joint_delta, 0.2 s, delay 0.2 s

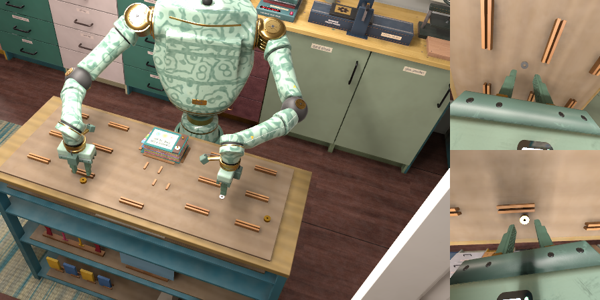R joints 48 42 -35 81 98 -126 -113, 517 -372 66, -1 0 -100, 8 100 -1, 39. L joints 70 23 -73 79 102 -111 -17, 528 130 66, -1 0 -100, -97 25 0, 35. Torso joints 358. Base. Camera 1417 66 1166, -70 3 -72, -5 99 10

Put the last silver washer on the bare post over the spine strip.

L477480499470462531475500 B500500500
